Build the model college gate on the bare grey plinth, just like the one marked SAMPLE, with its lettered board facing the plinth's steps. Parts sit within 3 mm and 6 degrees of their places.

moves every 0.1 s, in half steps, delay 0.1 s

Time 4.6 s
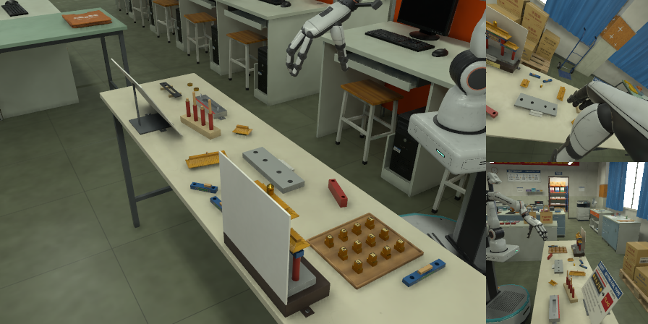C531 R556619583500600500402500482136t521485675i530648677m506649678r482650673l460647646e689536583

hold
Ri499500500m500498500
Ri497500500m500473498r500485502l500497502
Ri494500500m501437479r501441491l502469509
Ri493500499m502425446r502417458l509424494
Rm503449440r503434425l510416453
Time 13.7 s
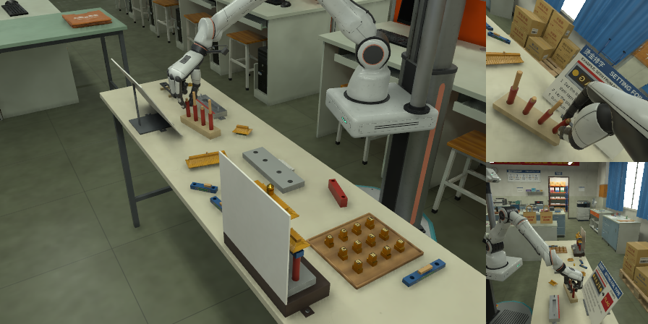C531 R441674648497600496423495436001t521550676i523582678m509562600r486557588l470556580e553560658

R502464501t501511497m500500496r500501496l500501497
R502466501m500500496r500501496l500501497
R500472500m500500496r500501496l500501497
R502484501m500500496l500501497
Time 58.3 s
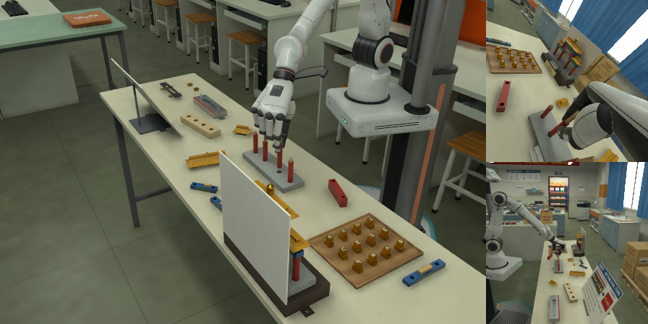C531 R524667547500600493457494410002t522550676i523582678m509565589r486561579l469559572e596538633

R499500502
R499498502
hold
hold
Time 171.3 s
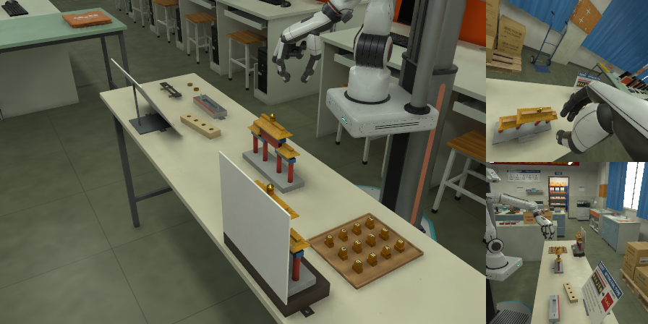C531 R537620570494600500402494519031t522540676i534592678m509593678r486557593l469555585e620537659

hold
hold
hold
hold
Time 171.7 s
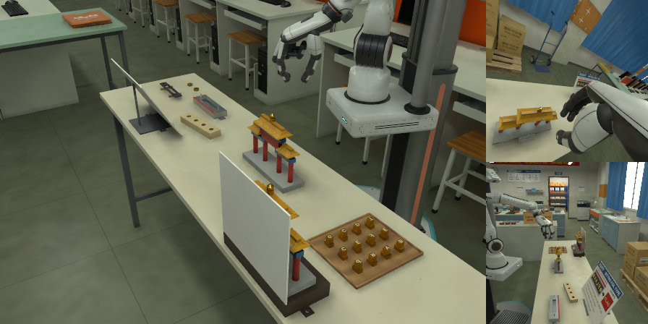C531 R537620570494600500402494519031t522540676i534592678m509593678r486557593l469555585e620537659

done
